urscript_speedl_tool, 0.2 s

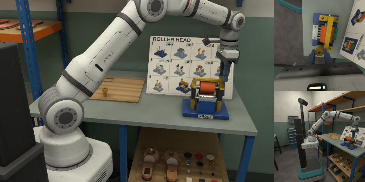R 354 372 966, 0 100 0, -3 0 100, 27. Base. Camera 547, 0 41 91, 100 -1 0

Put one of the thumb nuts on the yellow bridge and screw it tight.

speedl(in_tool([0.000, 0.000, 0.000, 0.00, 0.00, 2.01]), a=5)
rq_move(255)
set_base([0.000, 0.000, 0.00])
